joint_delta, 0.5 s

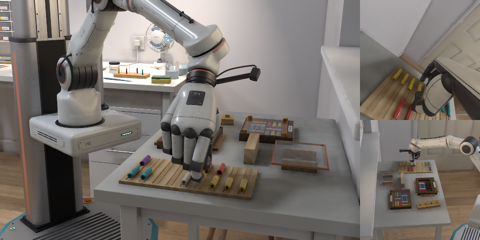R joints 5 37 75 -54 60 58, 785 -164 22, -1 0 -100, 51 -86 -1, 20, tips 24 37 155, 24 95 156, 9 61 97, -14 57 87, -30 57 78. Torso joints 313. Base. Camera 1339 -787 377, -68 68 -27, 71 71 1

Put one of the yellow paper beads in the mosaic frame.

R508383637608347345485t500504499i500496499m500502495r499502495l499501496 B500500500
